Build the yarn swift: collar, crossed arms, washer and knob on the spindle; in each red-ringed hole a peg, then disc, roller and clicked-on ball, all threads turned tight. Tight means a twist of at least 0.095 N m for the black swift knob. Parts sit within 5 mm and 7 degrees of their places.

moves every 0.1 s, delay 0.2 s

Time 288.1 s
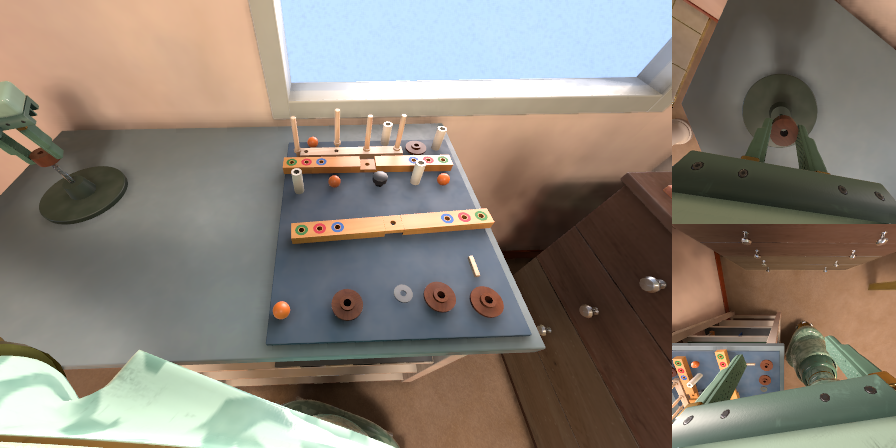C554 R605544274500600500526500403110e630514210 L362581351494598517595500533033e363536268 E518554

hold
hold
L501501500
L501503500
L501505500
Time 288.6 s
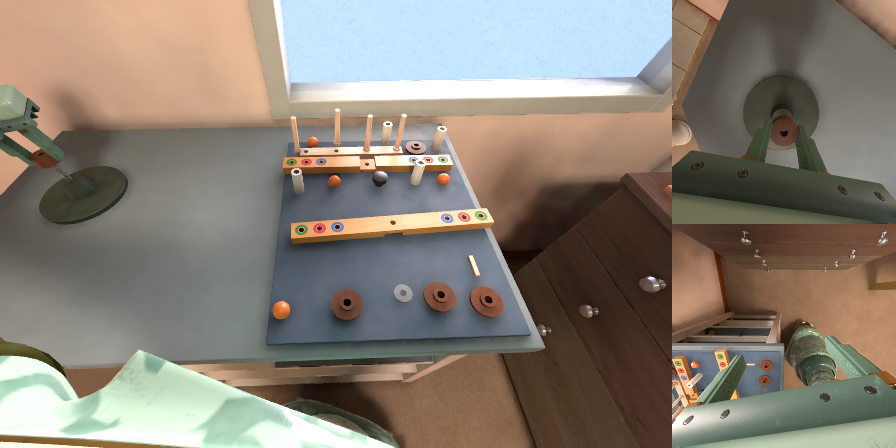C554 R605544275500600500526500403110e630514211 L362582351494598517595500533033e363536269 E518554

L500505499
L500505499
L500505500
L500505500
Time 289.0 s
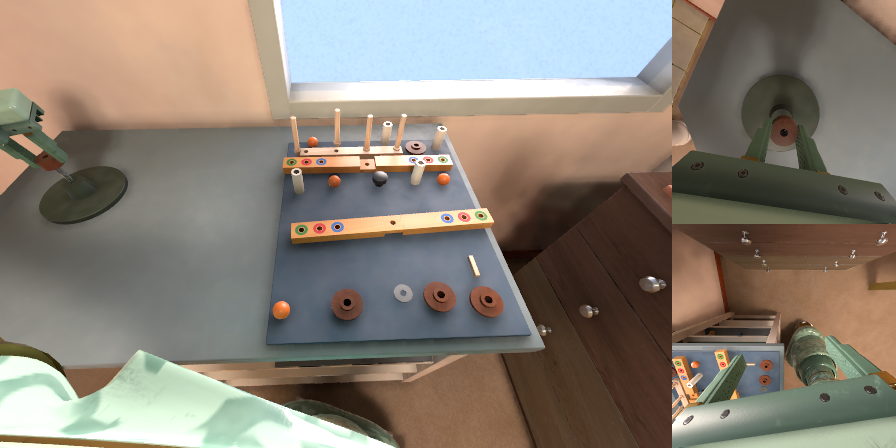C554 R605544275500600500526500403110e630514211 L362584351494598517595500533033e363536268 E518554

L500505500
L499505500
hold
hold
